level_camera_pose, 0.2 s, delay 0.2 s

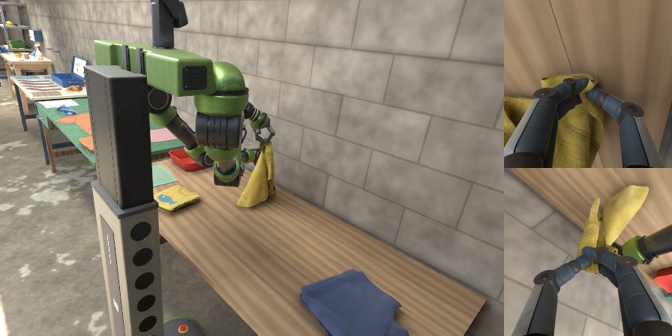R 103 483 1461, 35 88 30, -94 33 13, 0, tips 0 -4 141, 12 0 143, -12 8 145. L 127 833 1624, 0 100 0, 92 0 38, 0, tips 0 5 142, 12 -5 143, -12 -6 143. Base. Camera 850, 3 39 92, 100 -7 0
R526621615535588530406533513000t500500500i500500500m500500500 L532708656500600500592500538000t500500500i500500500m500500500 B500500500

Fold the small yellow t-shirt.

R533622608536588531407535508000t500518489i500488493m500482491 L531700655502600502593498537000t500482489i500515493m500515493
